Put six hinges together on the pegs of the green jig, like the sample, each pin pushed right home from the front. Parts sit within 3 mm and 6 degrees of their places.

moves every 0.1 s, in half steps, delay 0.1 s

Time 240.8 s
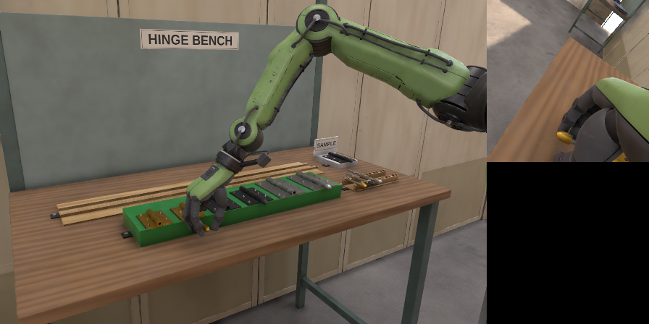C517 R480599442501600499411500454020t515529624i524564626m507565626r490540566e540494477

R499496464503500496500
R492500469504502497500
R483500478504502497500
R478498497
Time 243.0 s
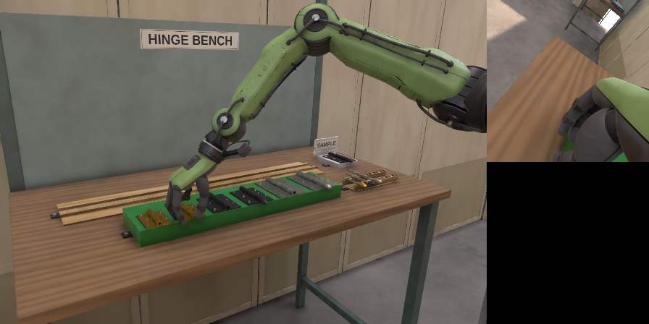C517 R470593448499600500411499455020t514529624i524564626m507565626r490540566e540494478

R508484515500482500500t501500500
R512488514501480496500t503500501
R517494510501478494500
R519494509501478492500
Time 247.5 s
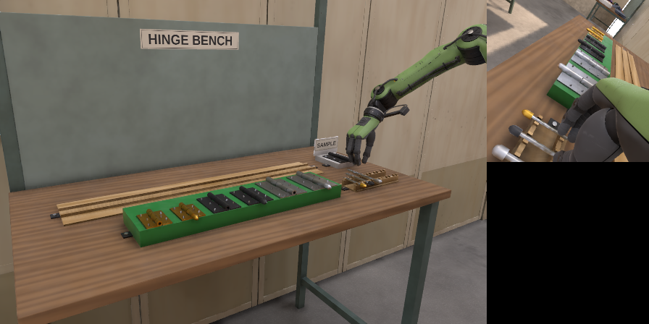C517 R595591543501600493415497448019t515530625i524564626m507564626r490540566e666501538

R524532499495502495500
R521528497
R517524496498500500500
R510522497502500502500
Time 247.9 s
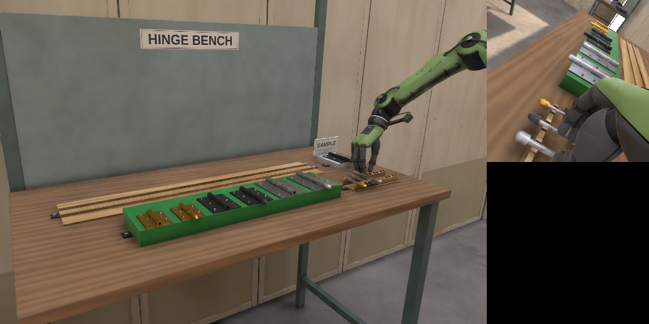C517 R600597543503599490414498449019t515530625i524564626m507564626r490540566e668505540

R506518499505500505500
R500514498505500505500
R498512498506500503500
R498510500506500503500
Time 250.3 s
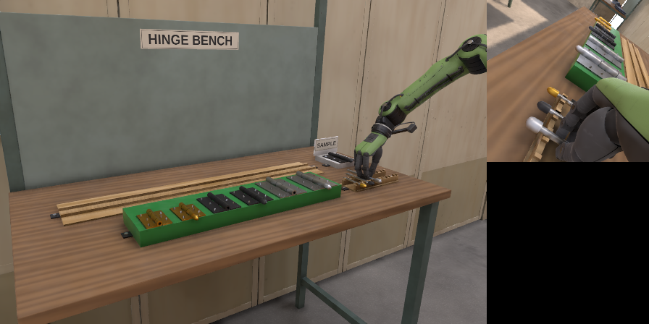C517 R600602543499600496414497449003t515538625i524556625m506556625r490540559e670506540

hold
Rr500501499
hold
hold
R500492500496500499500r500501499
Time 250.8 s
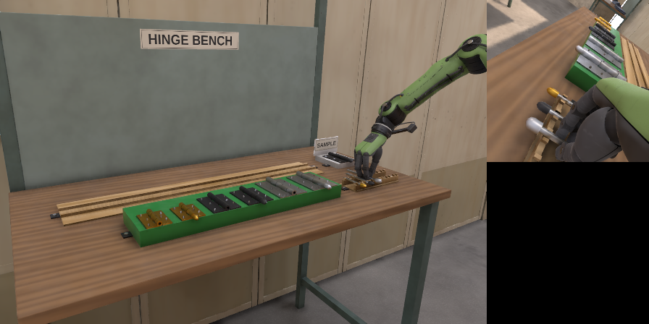C517 R600602543499600496414497449003t515538625i524556625m506556625r490542557e670506540

R500484500494498497500
R500478502492498497500
R500476500490500497500
R492472497492504499500
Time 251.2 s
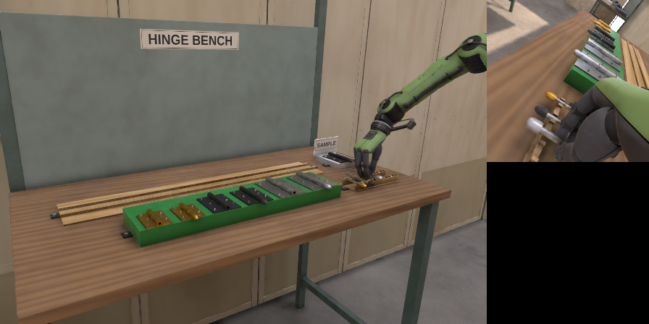C517 R600599543501600492414496448003t515538625i524556625m506556625r490543556e670505540

R481468491494508501500
R468464482497512504500
R462466471499516508500
R461470462501520510500
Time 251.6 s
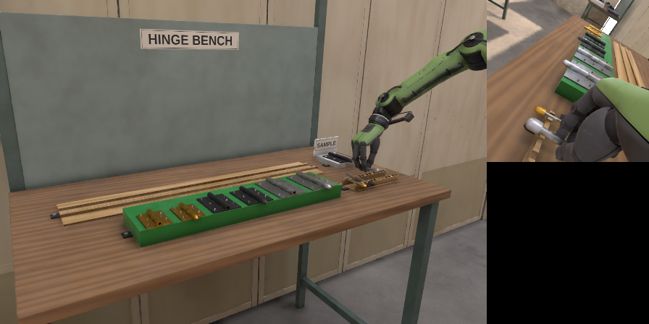C517 R595592540499599488411493454003t515538625i524556625m506556625r490543556e670502539

R463474457500522512500
R468480455500524512500
R476488456500524512500
R483494459500522512500
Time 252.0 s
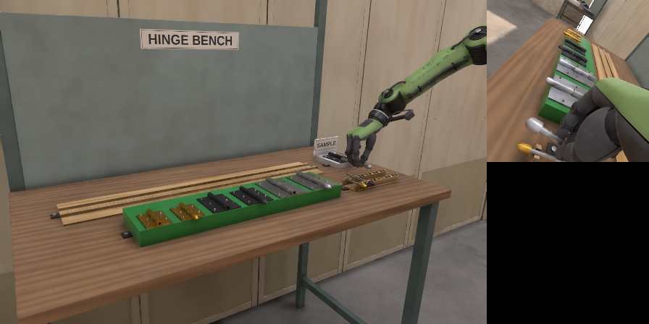C517 R588587532489599489406486469003t515538625i524556625m506556625r490543556e672499539

R491498462500520512500
R497502465501518510500
R502504470501518508500
R503502480
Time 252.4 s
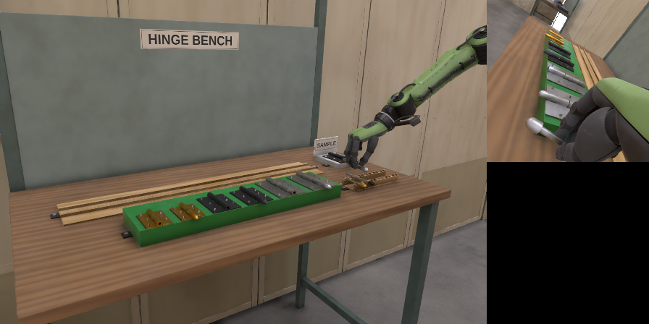C517 R586587524480598492404479483003t515538625i524556625m506556625r490543556e675500540

R501500492
hold
hold
hold
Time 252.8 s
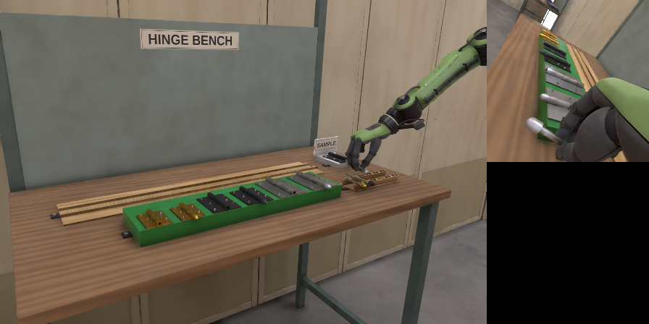C517 R586587523479597493403478486003t515538625i524556625m506556625r490543556e675500540

hold
R500500500
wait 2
B500500504
B502500516
R500500498 B503500533
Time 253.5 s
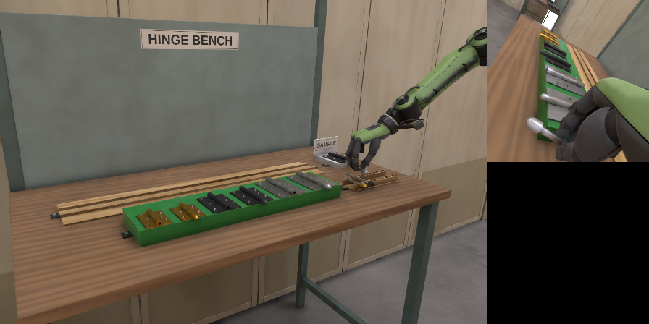C517 R584587521479597492404478484003t515538625i524556625m506556625r490543556e672500539

R496500497502500500500 B505500547
B507500559
B508500566
Rt502512496i499495499m499494497 B507500568
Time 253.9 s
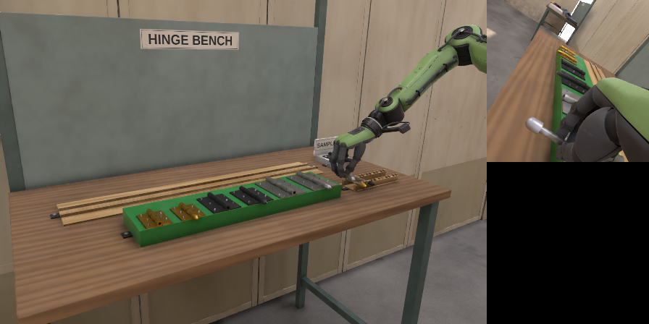C517 R565587501480597490408478468003t515538625i524556625m506556625r490543556e649500534

R500500498 B507501566
B506501561
B505500550
B503500536
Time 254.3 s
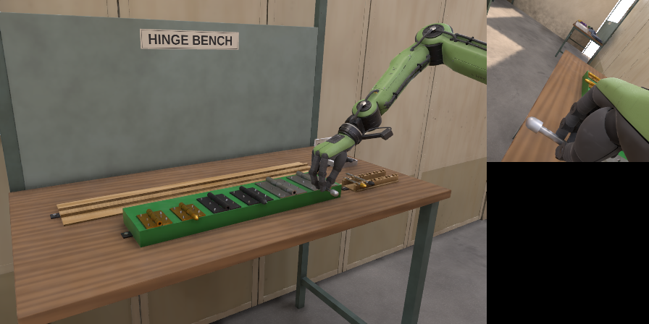C517 R548588477483598487415478453003t515538625i524556626m506556625r490543556e626500524

B501500521
hold
R502498502
R502500502
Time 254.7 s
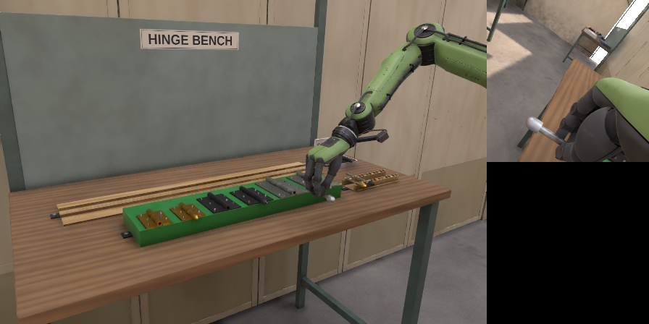C517 R547588472483598486416478450003t515538625i524556626m506556625r490543556e622500522

hold
hold
hold
hold
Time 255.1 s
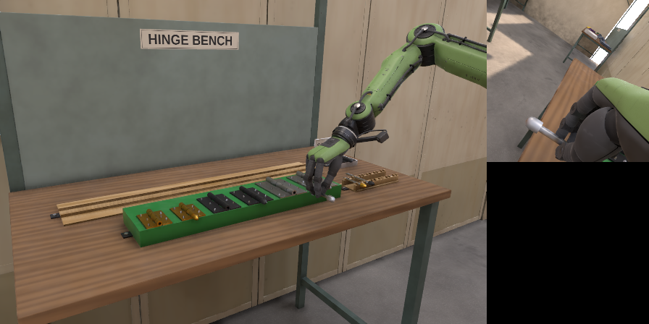C517 R546588472483597486417478449003t515538625i524556626m506556625r490543556e622501522

R500504502503500494500
R499510504505498491500
R497514504506498489500
R498514502504498488500
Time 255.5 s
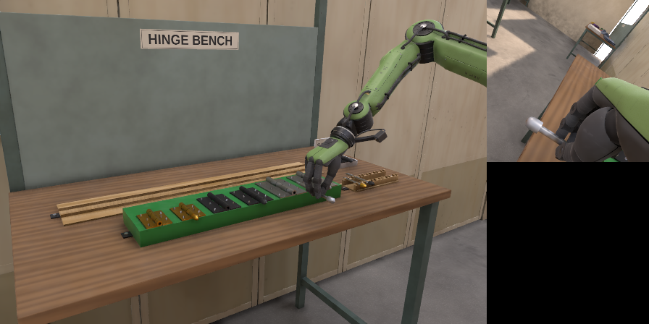C517 R547590473488599488416484448003t515538625i524556626m506556625r490543556e619498519

R498512502506498489500t500512496i499494498m500495498
R500512502506498489500
R498510502505498491500
R498510500505498491500
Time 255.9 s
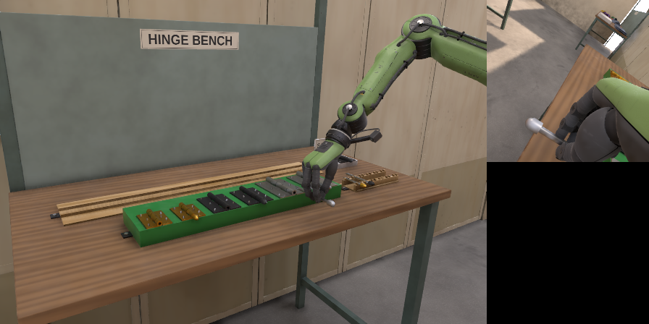C517 R546592474496600492416492447003t515538625i524556626m506556625r490543556e614495514

R498508500503498492500
R498508498503498492500
R500508498503500492500
R498508498505500493500
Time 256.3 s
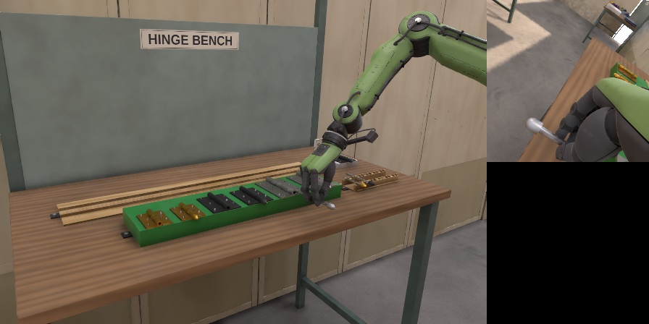C517 R546594473502600494416498446003t515538625i524556626m506556625r490543556e611494510

R498506500505498493500
R500506498503498492500
R500506498503500494500
R500506498503500496500
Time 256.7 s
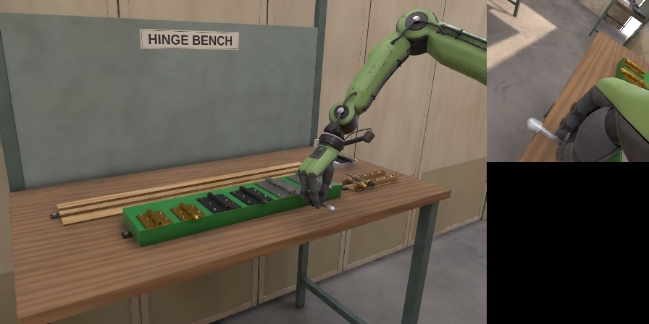C517 R546596473507600496417504445003t515538625i524556626m506556625r490543556e608493507

hold
R500500498500500498500
R500498500
hold
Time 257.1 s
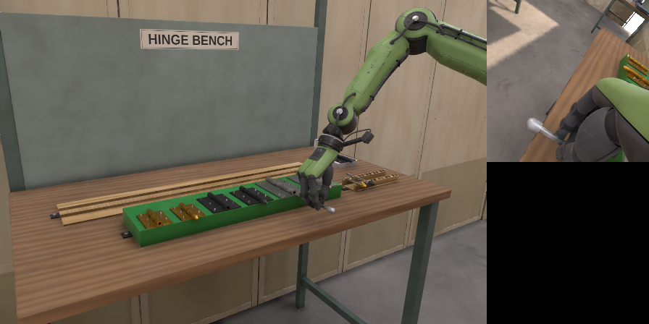C517 R546596473509600497417506445003t515538625i524556626m506556625r490543556e607493506

hold
R500500500499502504500
R502498500499504506500
R504498501499504508500
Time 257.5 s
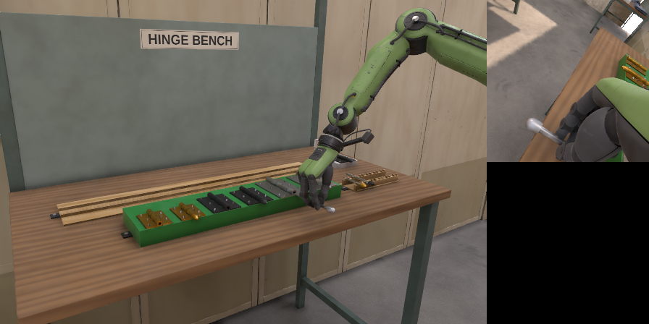C517 R546596473506600496416503446003t515538625i524556626m506556625r490543556e608493507

R502498500499504506500
hold
hold
hold
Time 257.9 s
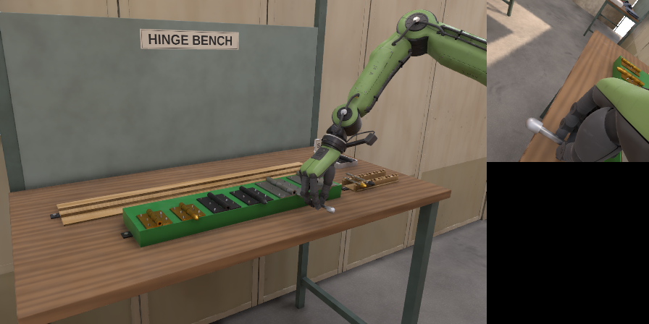C517 R547596473504600496415501447003t515538625i524556626m506556625r490543556e609494509

R500500502502502502500
R499500504i498493497
R499500506
R497502506
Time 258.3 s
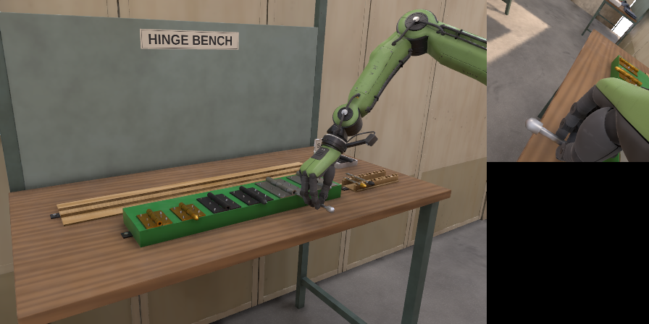C517 R546596474503600496414500448003t514538625i523555625m506556625r490543556e609494509

R495500505
R495500505
hold
hold
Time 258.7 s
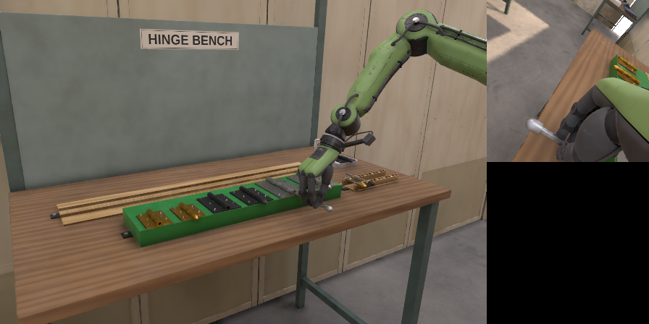C517 R546596475503600497414501448003t514538625i523555625m506556625r490543556e609494509

hold
R496500503500500498500
R490502511501500496500
R485502520503500496500
R480500526503500496500
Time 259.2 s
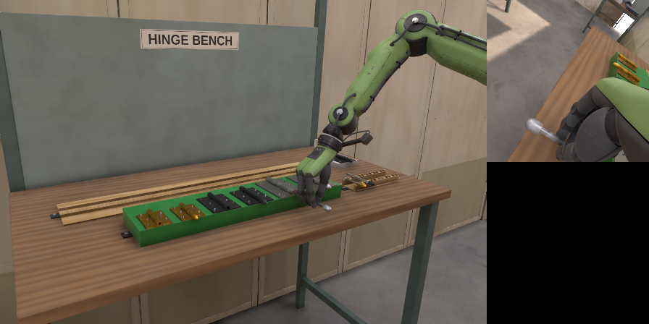C517 R544597478505600497414503448003t514538625i523556625m506556625r490543556e608494508

R480498528503500496500
R480500530503500494500
R480500530503500494500
R480500528505500495500
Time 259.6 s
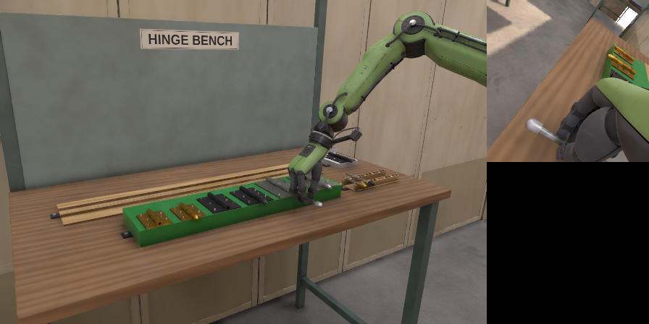C517 R540596484508600500415507449003t514538625i523556625m506556625r490543556e606495507

R480500528505500493500
R480500526505500493500
R488500517503500494500
hold
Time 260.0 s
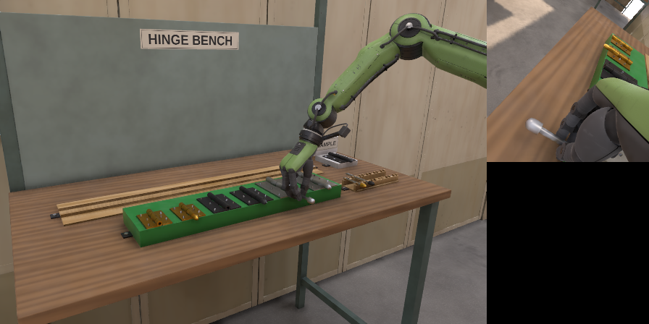C517 R537596489513599502415513449003t514538625i523556625m506556625r490543556e603496504

hold
hold
Rt501506498i500497499m500497499
Rt501500500i500500501m500499500
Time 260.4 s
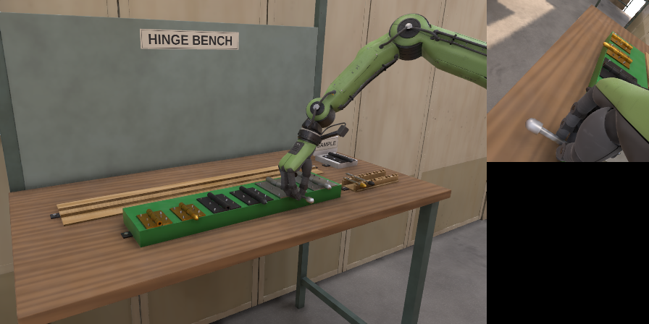C517 R537596489513599503415513449003t514538625i523556625m506556625r490543556e603496504

Rt500499500i500502500m500502500
Rt500498500i499503500m500503500
Rt500497499i500504499m500504499
Rt500492500i500507500m500507500r500499502
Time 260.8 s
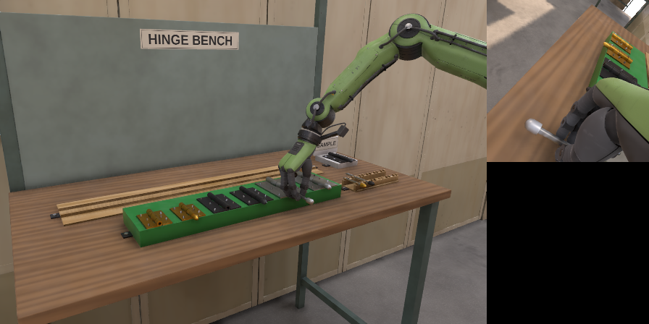C517 R537596489513599503415513449009t515535625i523559626m506559625r490543556e603496504

Rt500492500i500507500m500507500r500499505
Ri500505500r500499506
Rr500499506
Rr500499505
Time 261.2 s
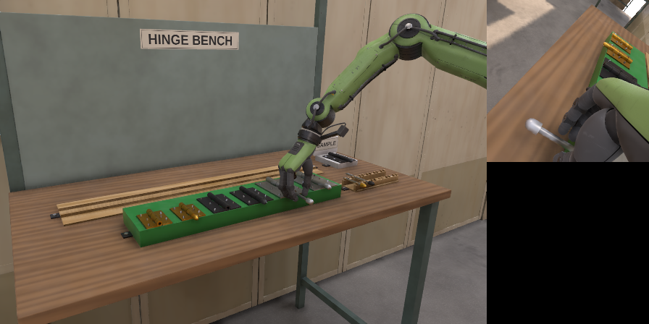C517 R537596489513599503415513449023t514528625i523566626m506566625r490541562e603496504

R503498494
R508498483498498502500r500500502
R514496474496498503500r500500501
R516496468
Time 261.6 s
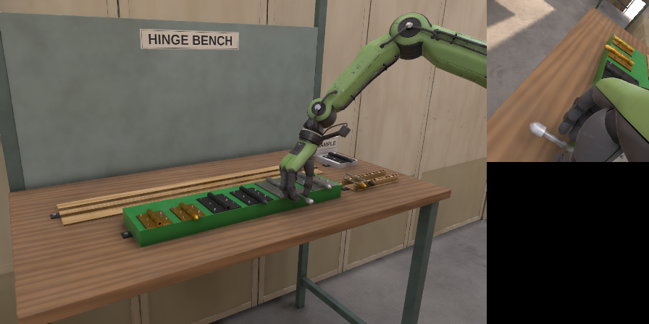C517 R538596486512599501415511448024t515527625i523566626m506566625r490541566e603495504

R518498468496500501500t500501500
R518502470496498501500
R518506470
R518508470500500502500
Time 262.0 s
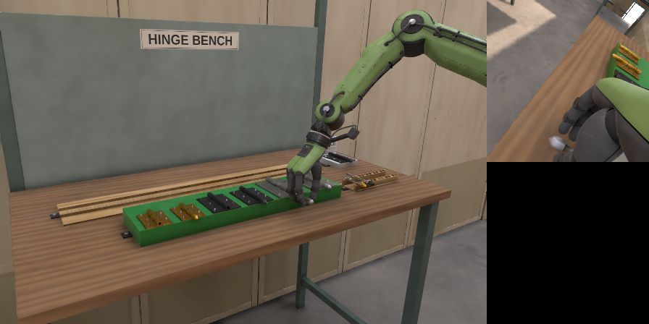C517 R542597480511599499416509447023t515528625i523566626m506566625r490541566e605494505

R512506467504502501500
R503504466507502495500
R492502471507502493500
R483502480507502493500
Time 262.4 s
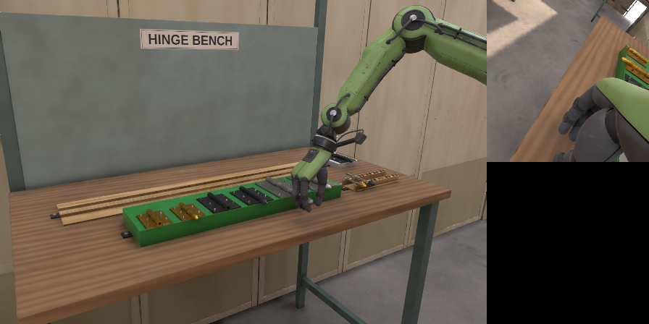C517 R543598473513599503415513449023t515528625i523566626m506566625r490541566e601491498

R478500499507502495500
R477500521
R477500533502500498500
R479500534
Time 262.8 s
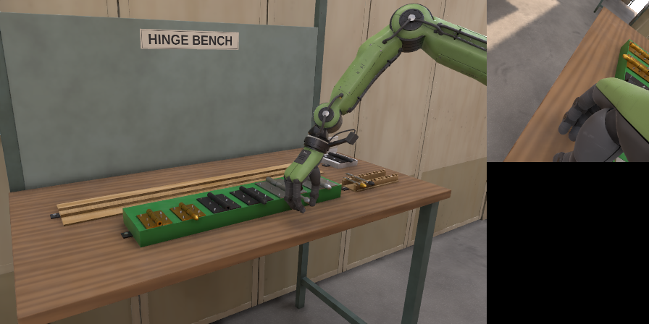C517 R538598476516598506415517450023t515528625i523566626m506566625r490541566e598492494

R482500530502500498500
R482500526
R482500526502500498500
R482500528502500498500
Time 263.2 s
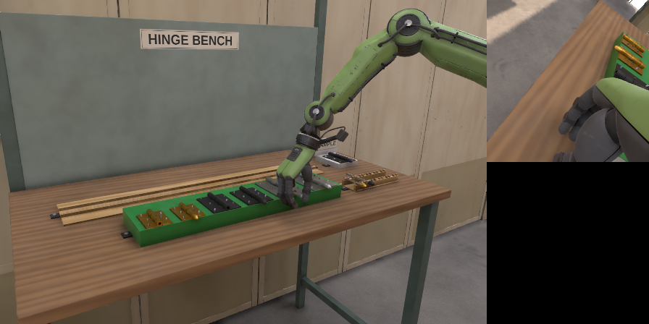C517 R535597482518598508415519450023t515528625i523566626m506566625r490541566e597495495

R485500522502500498500
R490500513
R493500505502500500500
hold
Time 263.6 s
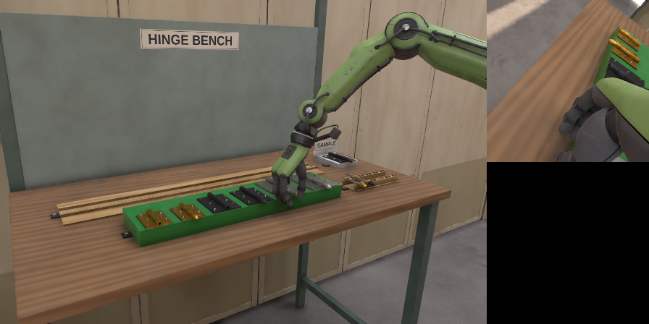C517 R533597485519598509415521451023t517528625i523566626m506566625r490541566e596496494

R498500502t498500499
hold
Rt497500499
R500496500498500502500
R502490498497500504500t496500500
R504484497495500507500
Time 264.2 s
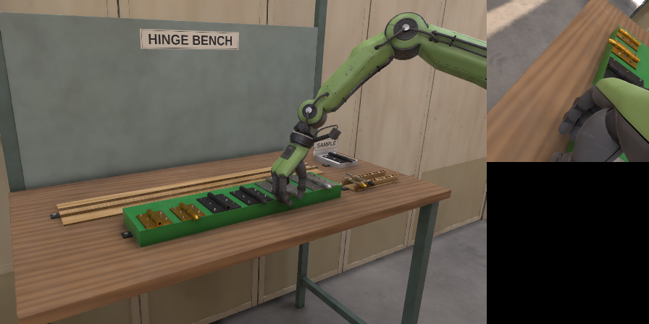C517 R533597485518598509415520451024t517527624i523566626m506566625r490541566e597496495

R504482497495500509500t496500500
R506478503493498509500t499501500i500499500m500499500
R506476513493494509500t502506499i500497499m500497499r500500499
R509476521493488507500t502510498i500494499m500495499r500500497
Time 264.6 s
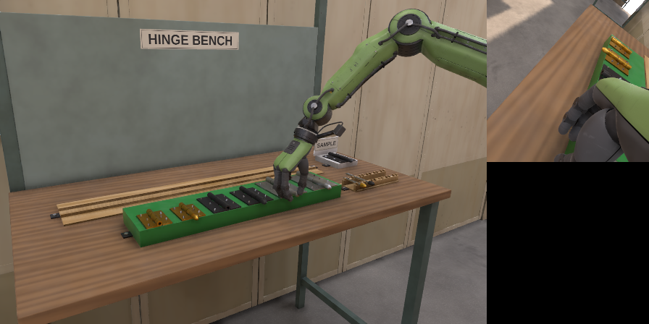C517 R533593485511599505414512450022t514528624i523566625m506566625r490541566e601494501

R517482522494482503500i500495499m500495499
R523488521494478501500t500498500i500501500m500501500r500500502
R528490520492476501500t500494502i501502501m500502501
R530492520492474503500
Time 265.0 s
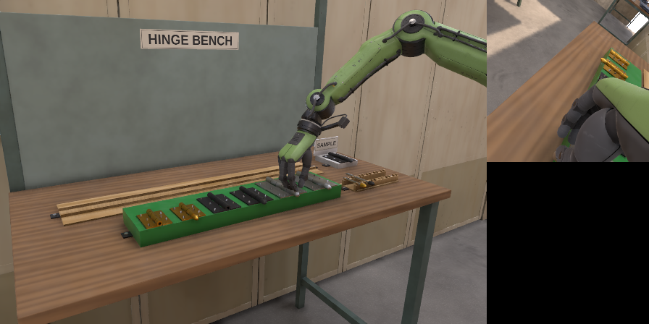C517 R537590490508600502422507438013t515534623i523562625m506562624r490540565e607495508

R530494520491474505500
R528496520491476507500
R524498515491480507500
R517500510493486505500
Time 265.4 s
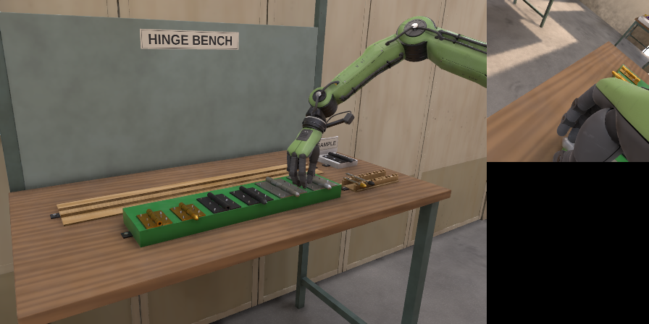C517 R543589494504600496434500425018t515530625i524563626m506563625r490541566e613499515

R507500505497492504500
R502500500
hold
hold
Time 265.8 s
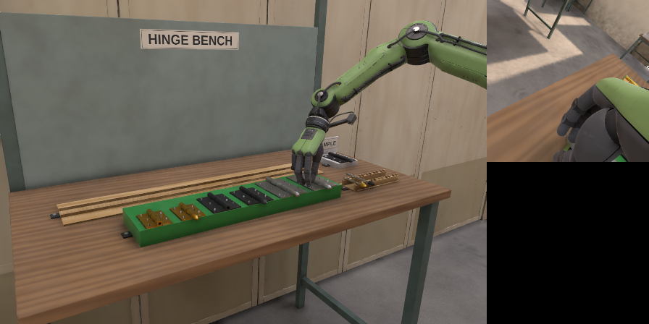C517 R544589495501600495438497422018t515530625i524563626m506563625r490541566e615500517

R500500500 B499500496
B498500483
B495500466
R501500504 B493500449
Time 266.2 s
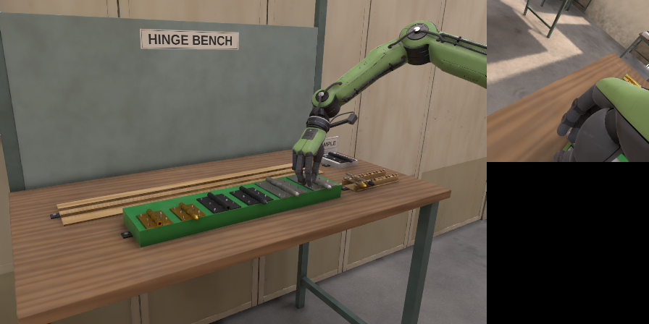C517 R547589499502600495435497424018t515530625i524563626m506563625r490541566e620500520

B491500438
B490501432
B490501432
B491501438
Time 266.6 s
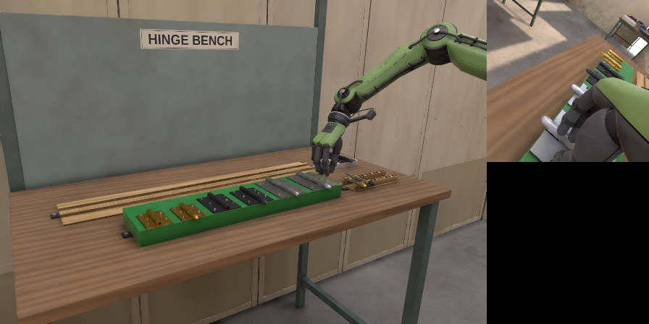C517 R568589524501600495423497437018t515530625i524563626m506563625r490541566e645500532

B493500449
R498500498 B495500464
B497500481
R496500497
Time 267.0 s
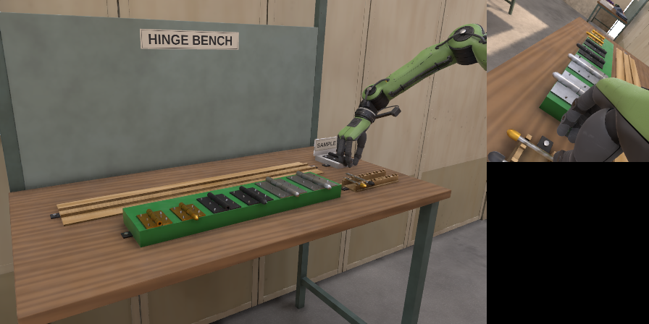C517 R587589540500600494415497448018t515530625i524563626m506563625r490541566e661500536

hold
R496500497
hold
hold
